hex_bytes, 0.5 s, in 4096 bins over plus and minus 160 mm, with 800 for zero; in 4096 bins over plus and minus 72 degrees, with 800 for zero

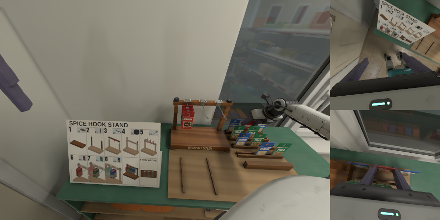R 529 508 552, 2 87 48, 100 0 -5, 58. L -303 107 135, 0 100 0, 87 0 50, 128. Base. Head -30 36. Camera 1386, 0 59 81, 100 0 0

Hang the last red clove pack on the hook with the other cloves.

9EE7FE489800800800949800800800800800800000800800800800800
